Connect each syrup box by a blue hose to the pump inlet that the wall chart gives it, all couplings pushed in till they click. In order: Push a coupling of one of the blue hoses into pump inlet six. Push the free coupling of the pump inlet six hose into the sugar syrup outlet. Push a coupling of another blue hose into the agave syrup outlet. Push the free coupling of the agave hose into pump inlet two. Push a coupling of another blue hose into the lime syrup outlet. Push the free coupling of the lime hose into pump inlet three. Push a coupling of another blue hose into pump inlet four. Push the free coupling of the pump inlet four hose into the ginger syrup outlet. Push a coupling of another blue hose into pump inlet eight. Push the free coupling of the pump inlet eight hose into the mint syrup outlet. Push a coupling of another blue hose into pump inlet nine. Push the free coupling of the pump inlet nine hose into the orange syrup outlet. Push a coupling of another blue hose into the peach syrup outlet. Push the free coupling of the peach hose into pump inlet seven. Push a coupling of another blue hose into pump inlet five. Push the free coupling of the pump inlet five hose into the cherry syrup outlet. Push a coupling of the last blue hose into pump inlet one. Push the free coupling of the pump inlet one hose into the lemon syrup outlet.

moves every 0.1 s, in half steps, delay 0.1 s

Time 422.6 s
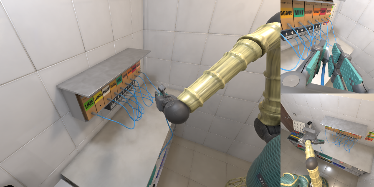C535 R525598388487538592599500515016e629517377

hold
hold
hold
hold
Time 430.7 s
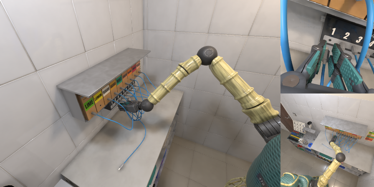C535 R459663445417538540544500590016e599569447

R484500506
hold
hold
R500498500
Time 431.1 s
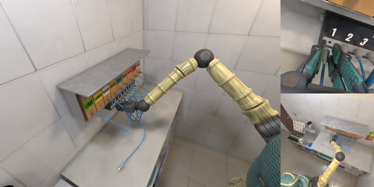C535 R456664446416537540544500590016e598570446

hold
hold
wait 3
R491496509
R481494518
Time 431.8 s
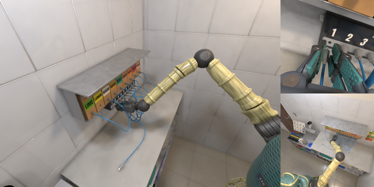C535 R456663447416537540544500590016e598571446

R479496517
R482498511
R483496508
R487498505
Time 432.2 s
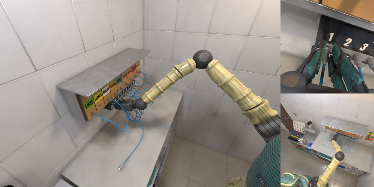C535 R451663451416537540544500590016e596572445

R492498503
hold
hold
R485498509
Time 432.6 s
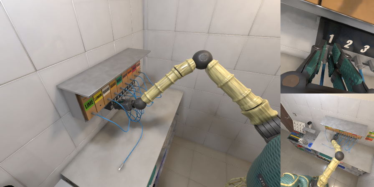C535 R451663451417538540543500590016e595572445

R474498514
R469498514
R469498514503502503500
R468500516
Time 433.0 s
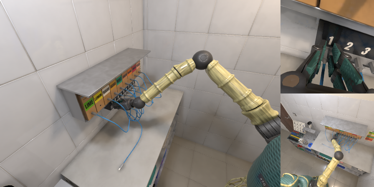C535 R449663452417540540544500590016e593572443

R467500518
hold
R476498513
R485498509
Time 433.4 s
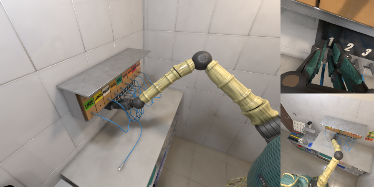C535 R448663452417539540544500590016e593572443

R494498504
R499498502e505510513
R503498499
hold
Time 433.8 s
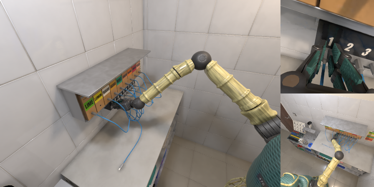C535 R448663452417537541544500590016e594573444

hold
R502498496
hold
R503498497500500500526
hold
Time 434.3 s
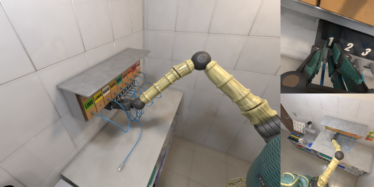C535 R448663452417537541544500590018e594573445

hold
R500498500
hold
hold
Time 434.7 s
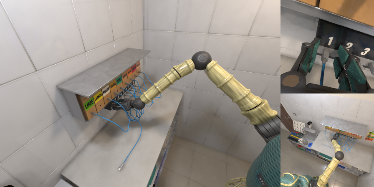C535 R449663452417537541544500590043e594573445

R506496496
R518492490
R533486482
R548480476
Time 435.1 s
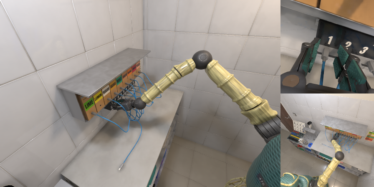C535 R452662450417537541544500590043e597571445

R568472467500492500500
R589468455500480500500e589472552
R601470447499470497500e609482570
R602476446495462496500e615490570
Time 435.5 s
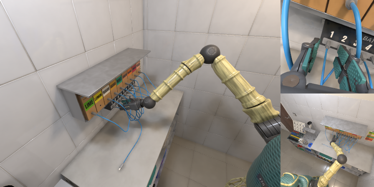C535 R470655441412537530532500595043e614565455

R596490439494458493500e610504568
R590504429493456492500e603530574
R576522416491452491500e583564582
R559542401489446491500e555596582
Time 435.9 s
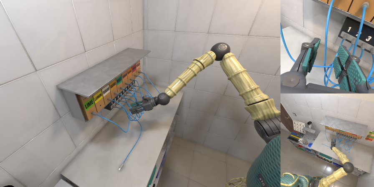C535 R490656426410543499500504600042e635571471

R534556397490446493500e518602566
R510558401492448498500e486600544
R496554408493452501500e468594531
R489552422495460502500e461590522
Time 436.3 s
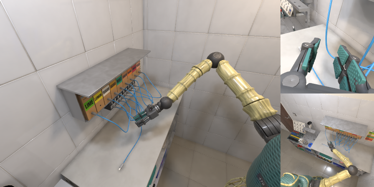C535 R493668404418544464464510593043e634591481

R485550436496466505500e457582513
R483550441497468505500
R480550442499468506500
R475554444500470509500
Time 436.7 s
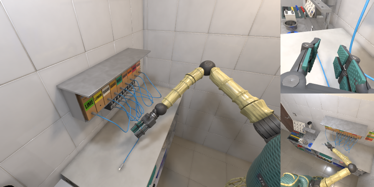C535 R490678392427541445443509582042e624606482

R472558445500470509500e441566489
R470564446500468509500e430548475
R459580441502464510500e404534451
R449598439505460509500e381520428
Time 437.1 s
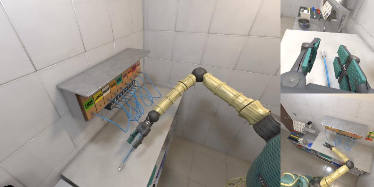C535 R483693380440538429425504566042e608617476

R445592446504464506500e379506414
R450574461500474504500e393496411
R463548476501484503500e422490427
R476526485502490501500e451490449
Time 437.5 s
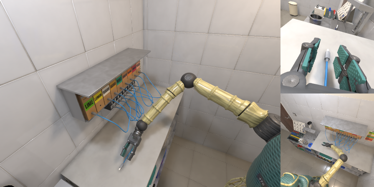C535 R472709371456537418412500548043e585617458

R490512493e475494473
R496502498
hold
hold
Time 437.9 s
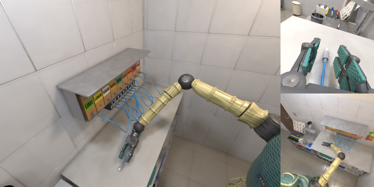C535 R470711370457537418411500546043e582616455

R495510491500502500487
R489520486
R486528483
R486524483500502500500
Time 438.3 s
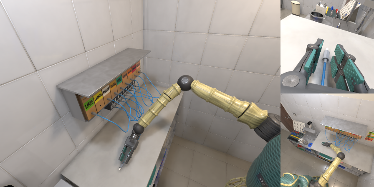C535 R468715368457537418412500547030e579619453

R490520484
R494514489
R499508493
hold
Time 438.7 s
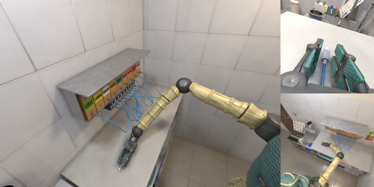C535 R467717366456537418412500547029e578621451

R499506497501500498500
hold
hold
R501506498500500500490
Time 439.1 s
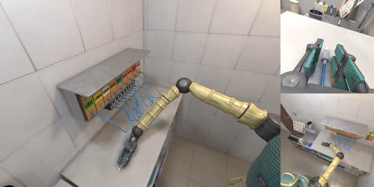C535 R467717366456537418412500548029e577621451

R501506498500500500490
R501506498501500498490
R499506497501500498491
R499506497500500500490
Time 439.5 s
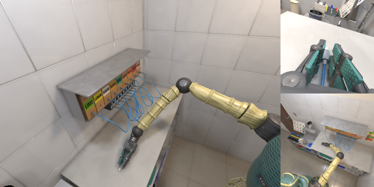C535 R467717366456537418412500548017e577621451

R501506498500500500491
R503502499501500498492
R510488498502502496492
R520466496503504497500
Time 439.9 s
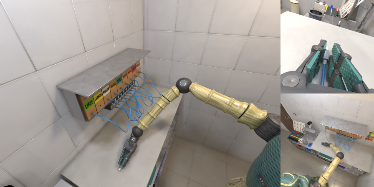C535 R467717365456538419412500548016e578620451

R538428493506510496500
R553398491509516491500
R552384493509522489500e564394527
R540384494510522487500e560392512
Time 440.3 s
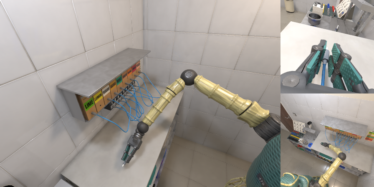C535 R477697364448544427419502558016e589603458

R528386495509522489500e552386493
R519384498510524492500e547376475
R514378498510528492500e548372463
R511372501508532493500
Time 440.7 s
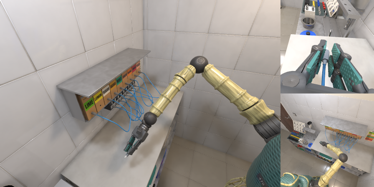C535 R482672364439553440431503572016e601578455

R505368504507536494500
R499364506508540497500
R494364513507544499500
R486366520506548501500
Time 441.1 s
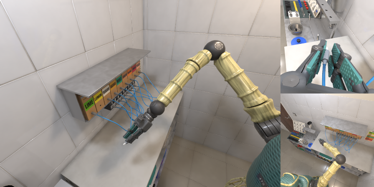C535 R482644366427556462455501589016e614552442

R471376535505554504500e540426437
R448400555505556509500
R429436578503558512500
R417474594502558514500
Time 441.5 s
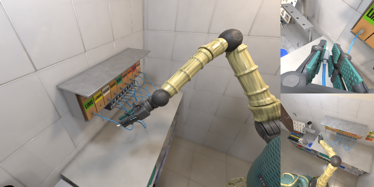C535 R473623377415553496493497600016e617542432

R413502599504558515500
R413522599503554517500e424526459
R421530591501546518500e425534466
R435530580501536516500e436540482
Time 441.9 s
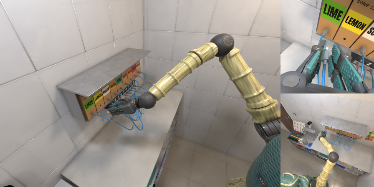C535 R456626398415544529532498595016e603548426

R449524567500526513500
R466516546500514509500
R480510524502508505500
R492502507
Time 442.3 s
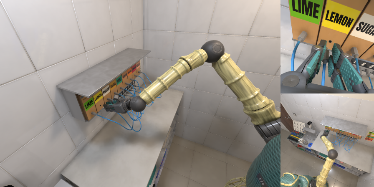C535 R448630409417538540544500590016e596553424

R497500501
hold
hold
hold
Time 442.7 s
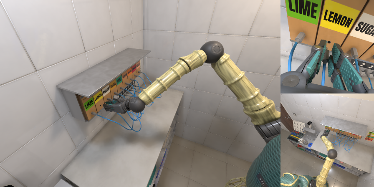C535 R448630409417538541544500590016e595554424

R489496506500504500500
R478494514500508500500
R476498513
R481498509
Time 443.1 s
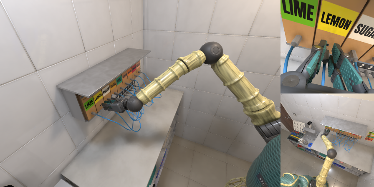C535 R444630412419538544547500588016e593555422

R485496509e490510502
R488498508e491510505
R492500503
hold
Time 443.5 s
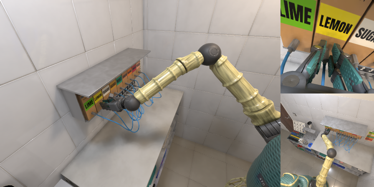C535 R442629413419538544547500588016e591556422

R495502502
hold
R494502504
R489502506
R483502508501502503500
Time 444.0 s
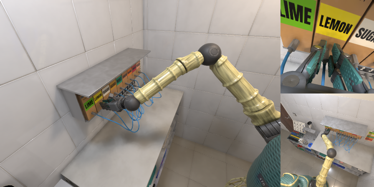C535 R442629413419538544547500588016e591556422

R483502508
hold
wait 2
R485502509
R480502511501498503500
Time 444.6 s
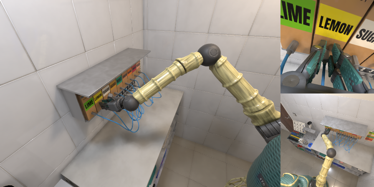C535 R441629413419538545548500588016e590556421

R474502514501498503500
R468502516
R466502517
R465502519
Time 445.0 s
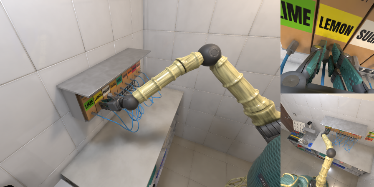C535 R440629413419540544548500588016e590557420

R465502519
R467502518
R476502513
R485502509e498510510
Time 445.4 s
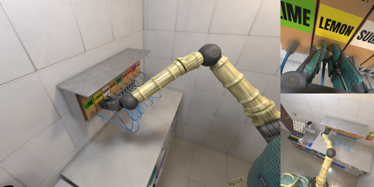C535 R440629414420540544548500588016e590556420

R491502505
R494502504
R495500502
hold
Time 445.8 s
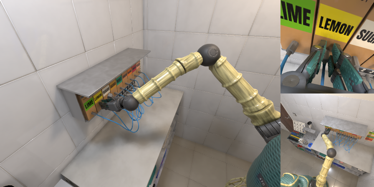C535 R440629414419538544548500588016e590557422

hold
R489500504
R484500506
R473500512
R464500516
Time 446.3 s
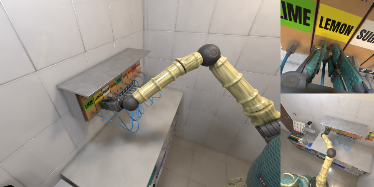C535 R440629414419538544548500588016e590557421

R461500517
R460500519
hold
R463500518
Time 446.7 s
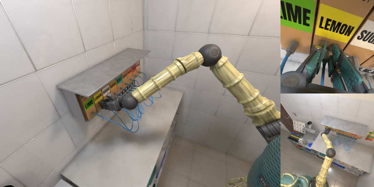C535 R440629414420541544548500588016e589557420

R474500512
R486500507e499508511
R494500504e501506512
R497500501e501504507
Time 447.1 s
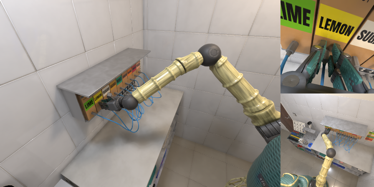C535 R440629414419539544548500588016e590556421

hold
hold
R498498499500500500511
R499498497502498501500
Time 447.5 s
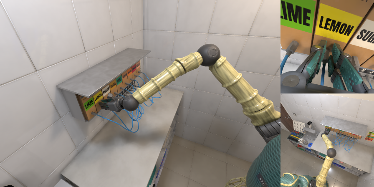C535 R440629414419538544548500588016e590556422

R502490496501494503500
R504482495501492503500
R503482497
R501492498500498500500
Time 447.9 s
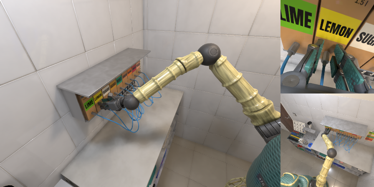C535 R440627413416537541544500590027e592555423

hold
hold
R503500499500500500473
hold
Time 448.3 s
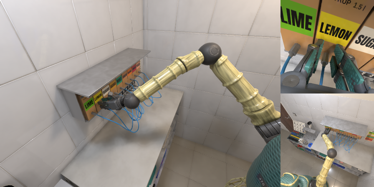C535 R440627413416537541544500590027e592555423

hold
hold
hold
R496506498
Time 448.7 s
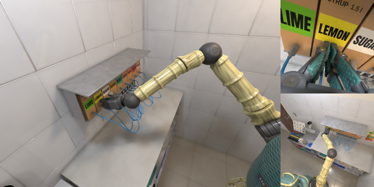C535 R441626413417537541544500590000e593555423

hold
hold
hold
R489506504
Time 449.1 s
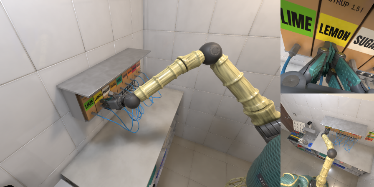C535 R441626413416537541544500590000e593555423

R481506509499500497500
R474508512
R474508512e486516502
R482510511
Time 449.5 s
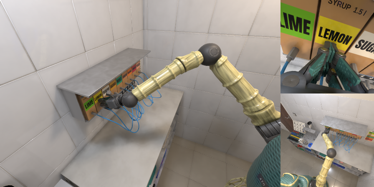C535 R438625414417537541544500590000e591557422

R495504502
hold
hold
hold
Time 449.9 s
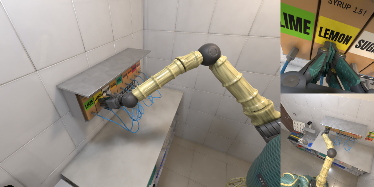C535 R438625414417537541544500590000e591556422

hold
R503504499500500500530
R509502495
R511502494
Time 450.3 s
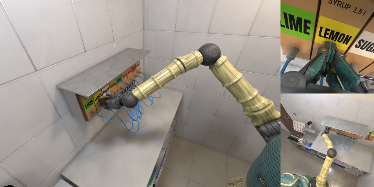C535 R438625413416536541544500590013e591556422

R512504497499500497500
hold
hold
hold
